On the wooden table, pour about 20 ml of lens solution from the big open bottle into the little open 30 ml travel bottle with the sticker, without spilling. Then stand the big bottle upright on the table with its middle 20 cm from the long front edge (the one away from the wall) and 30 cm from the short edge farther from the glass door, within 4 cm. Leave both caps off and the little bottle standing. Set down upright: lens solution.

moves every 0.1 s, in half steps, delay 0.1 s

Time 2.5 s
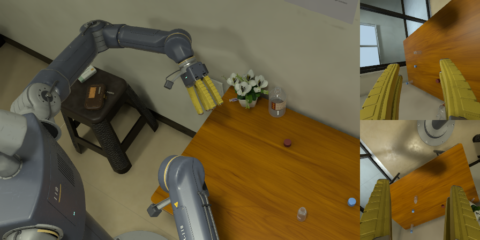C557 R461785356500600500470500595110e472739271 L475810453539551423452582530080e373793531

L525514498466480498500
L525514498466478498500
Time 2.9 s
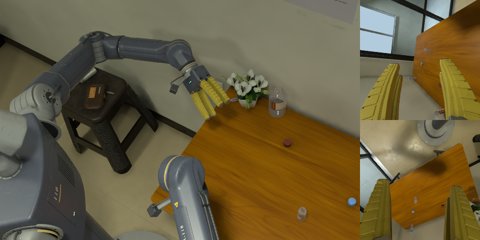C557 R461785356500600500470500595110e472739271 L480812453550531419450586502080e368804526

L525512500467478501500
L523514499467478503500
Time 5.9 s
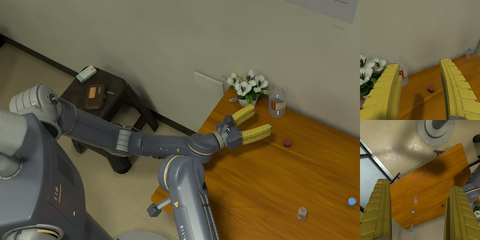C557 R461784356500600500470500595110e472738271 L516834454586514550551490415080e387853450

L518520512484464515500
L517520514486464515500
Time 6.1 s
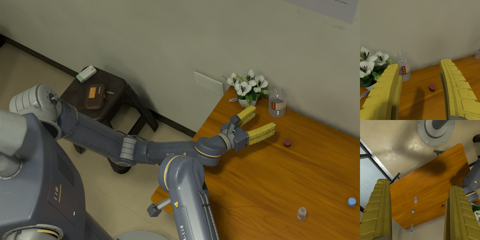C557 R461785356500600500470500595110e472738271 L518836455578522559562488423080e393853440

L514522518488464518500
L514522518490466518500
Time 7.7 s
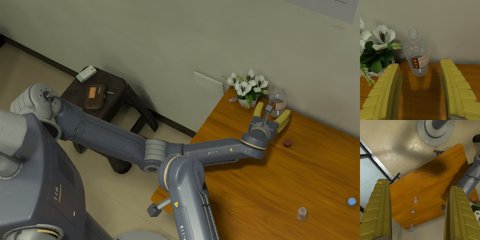C557 R461784356500600500470500595110e472738271 L529858477539544581590500456080e419838430

L515518551
L521524562
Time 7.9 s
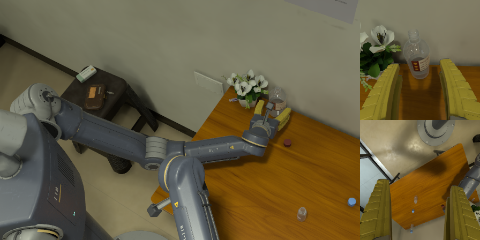C557 R461784356500600500470500595110e472739271 L530859481539544581590500457080e421837433

L523526561
L521524550
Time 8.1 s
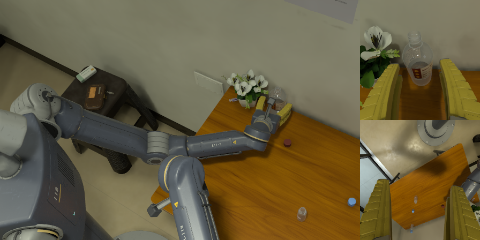C557 R461785356500600500470500595110e472738271 L533862488539543581590500457080e423835438

L517518535
L513514525
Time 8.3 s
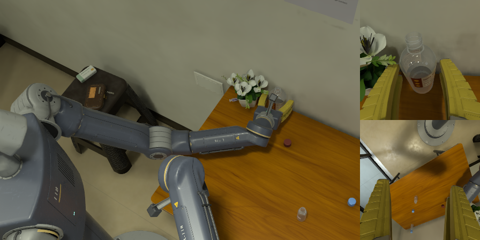C557 R461785356500600500470500595110e472738271 L534864492539543581590500457080e425832441

L507508514
hold
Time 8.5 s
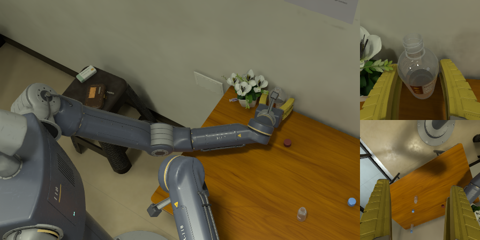C557 R461785356500600500470500595110e472738271 L535865494539544581590500457080e426831442

hold
L498500498500500502473
hold
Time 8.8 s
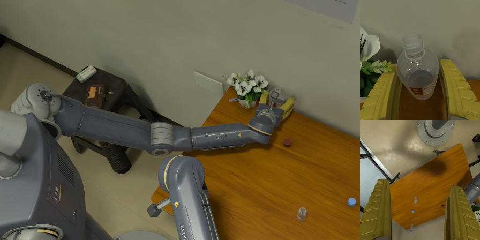C557 R461784356500600500470500595110e472738271 L535865494539544581590500456080e426831442

L500498500500500500500
hold
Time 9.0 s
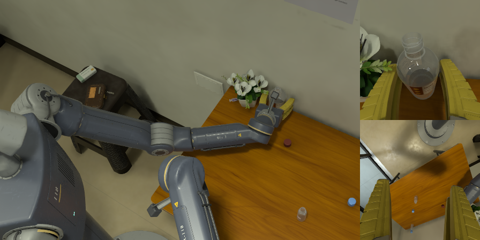C557 R461784356500600500470500595110e472738271 L535865493539544581590500456074e426831442

L500500500
hold
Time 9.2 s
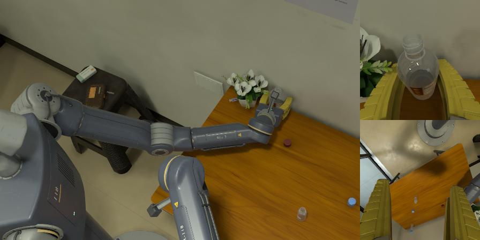C557 R461784356500600500470500595110e472738271 L535865494539544581590500456060e426831442

hold
L500502500500500500492
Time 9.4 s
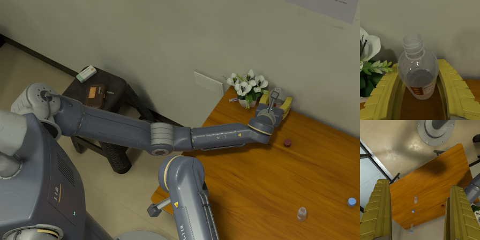C557 R461784356500600500470500595110e472738271 L535865494539544581590500456060e426831442

hold
hold
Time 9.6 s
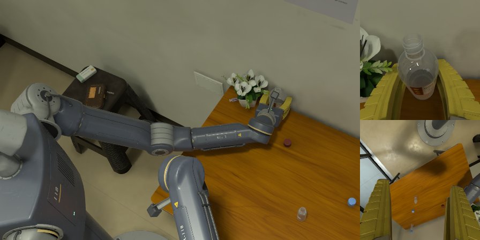C557 R461784356500600500470500595110e472738271 L535865494539544581590500456060e426831442

hold
hold
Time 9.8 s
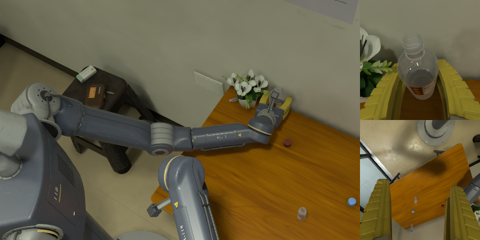C557 R461784356500600500470500595110e472738271 L535865494539544581590500456059e426831442

hold
L504498484
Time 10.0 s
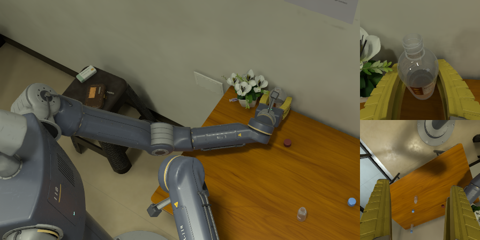C557 R461784356500600500470500595110e472738271 L535865494539544581590500456059e426831442

L508494467
L513486442
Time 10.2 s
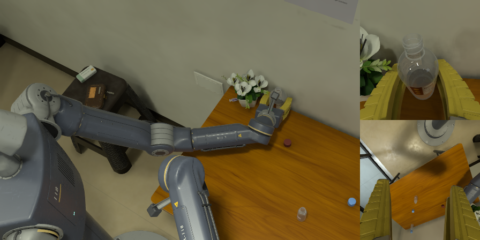C557 R461785356500600500470500595110e472738271 L536864489539544581590500456059e427831440

L515474425500502500500
L517460416500506500500
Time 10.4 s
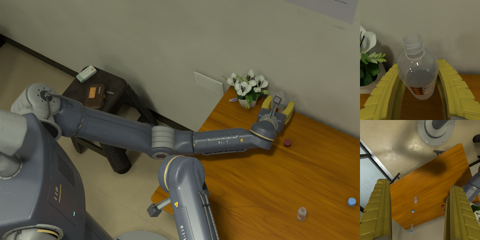C557 R461785356500600500470500595110e472738271 L538861481540544580589500455059e428831435

L515448424500508500500
L511454441500508500500
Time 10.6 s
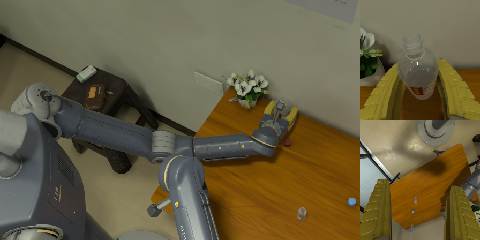C557 R461785356500600500470500595110e472738271 L539856473543544579588500453059e428831431

L507468463500506500500
L504484481500504500500
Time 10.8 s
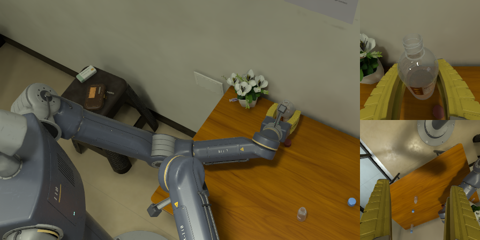C557 R461785356500600500470500595110e472738271 L540854470544544578587500451059e428831428

hold
hold
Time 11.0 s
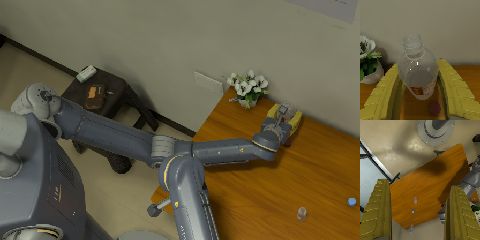C557 R461785356500600500470500595110e472738271 L540853469544544578587500450059e428831428

hold
L500500492506504501500
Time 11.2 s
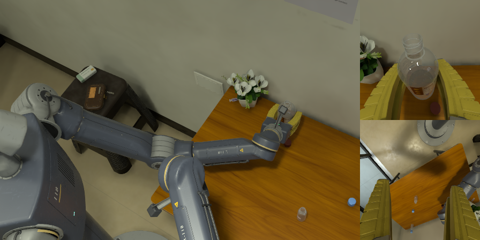C557 R461785356500600500470500595110e472738271 L540853469545544578587500450059e428831428

L501500480511508505500
L502502466516512510500
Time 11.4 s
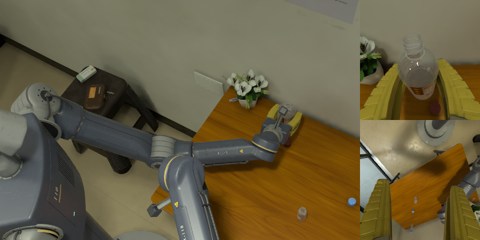C557 R461785356500600500470500595110e472738271 L540853468546542578585503448059e427831428

L504502454522516513500
L506502448526520514500
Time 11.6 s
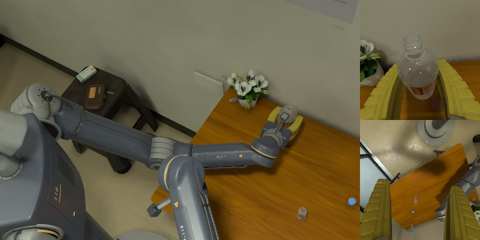C557 R461785356500600500470500595110e472738271 L541853463548538579582511444059e426832427

L507500444527522514500
L507500444527522514500
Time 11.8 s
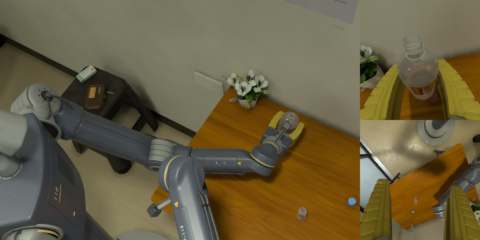C557 R461785356500600500470500595110e472738271 L541853458552533579577521440059e425833426

L507500444527522514500
L505500444527522514500
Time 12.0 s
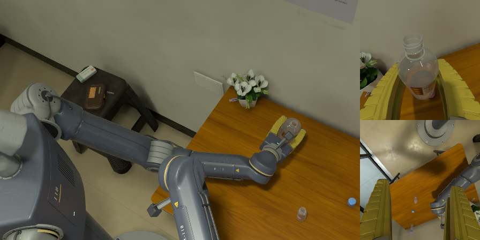C557 R461785356500600500470500595110e472738271 L542853450558527577569534436059e424834426

L505502444529522515500
L507502444529520517500
